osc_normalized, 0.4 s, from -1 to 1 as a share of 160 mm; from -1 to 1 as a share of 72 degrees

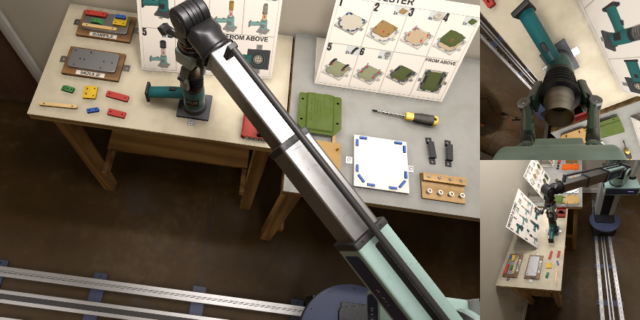R 703 -609 959, 1 0 -100, -49 -87 0, 58. Base. Camera 566 11 1860, -2 -40 -92, -99 -12 7

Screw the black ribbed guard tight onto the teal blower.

[-0.002, 0.000, -0.005, -0.003, 0.000, 0.022, -0.47, 0.000, 0.000, 0.000]
